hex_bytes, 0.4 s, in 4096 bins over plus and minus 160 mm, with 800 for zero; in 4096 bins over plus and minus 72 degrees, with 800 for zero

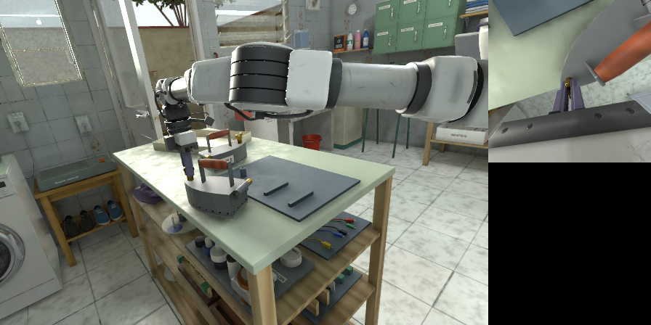R -190 264 675, 1 100 0, 53 0 -85, 6. Base. Camera 365, -4 35 93, 99 11 0

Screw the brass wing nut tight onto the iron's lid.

80180280E7FD7FAB62FFF800800800
